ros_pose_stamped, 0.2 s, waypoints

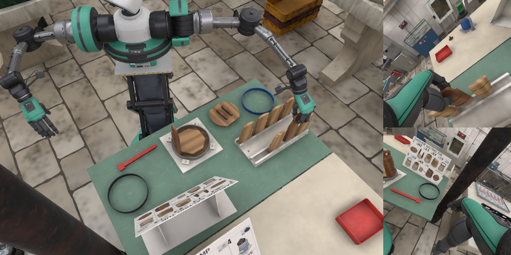R 371 -368 300, -7 15 -99, 91 42 0, 96, tips 15 -12 123, 21 106 124, 4 106 125, -13 107 122, -28 104 102. L 386 697 221, -3 -1 -100, -88 -47 3, 6, tips 15 -37 124, 23 -58 125, 6 -58 126, -10 -41 58, -21 -41 52. Base. Camera 1087 218 1287, -54 0 -84, 6 100 -3
right_pose: {position: {x: 0.3715, y: -0.3685, z: 0.2999}, orientation: {x: -0.535, y: -0.841, z: -0.046, w: 0.070}}
right_gripper: {position: 0.0960}
right_thumb: {thumb_x: 0.0149, thumb_y: -0.0121, thumb_z: 0.1231}
right_index: {index_x: 0.0211, index_y: 0.1057, index_z: 0.1242}
right_middle: {middle_x: 0.0040, middle_y: 0.1063, middle_z: 0.1253}
right_ring: {ring_x: -0.0125, ring_y: 0.1067, ring_z: 0.1216}
right_little: {little_x: -0.0282, little_y: 0.1044, little_z: 0.1022}
left_pose: {position: {x: 0.3856, y: 0.6972, z: 0.2210}, orientation: {x: 0.856, y: -0.516, z: -0.010, w: 0.014}}
left_gripper: {position: 0.0055}
left_thumb: {thumb_x: 0.0151, thumb_y: -0.0375, thumb_z: 0.1242}
left_index: {index_x: 0.0234, index_y: -0.0585, index_z: 0.1253}
left_middle: {middle_x: 0.0060, middle_y: -0.0576, middle_z: 0.1255}
left_ring: {ring_x: -0.0096, ring_y: -0.0406, ring_z: 0.0584}
left_little: {little_x: -0.0215, little_y: -0.0407, little_z: 0.0525}
base: {forward: 0.0000, left: 0.0000, turn_left: 0.000}

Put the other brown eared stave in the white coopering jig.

right_pose: {position: {x: 0.3712, y: -0.3691, z: 0.2997}, orientation: {x: -0.535, y: -0.841, z: -0.047, w: 0.070}}
right_thumb: {thumb_x: 0.0149, thumb_y: -0.0120, thumb_z: 0.1231}
left_pose: {position: {x: 0.3839, y: 0.6656, z: 0.2717}, orientation: {x: 0.813, y: -0.582, z: -0.011, w: 0.013}}
left_gripper: {position: 0.0000}
left_thumb: {thumb_x: 0.0161, thumb_y: -0.0505, thumb_z: 0.1196}
left_index: {index_x: 0.0224, index_y: -0.0525, index_z: 0.1233}
left_middle: {middle_x: 0.0055, middle_y: -0.0496, middle_z: 0.1218}
left_ring: {ring_x: -0.0096, ring_y: -0.0413, ring_z: 0.0572}
left_little: {little_x: -0.0214, little_y: -0.0411, little_z: 0.0514}
base: {forward: 0.0000, left: -0.0002, turn_left: 0.000}
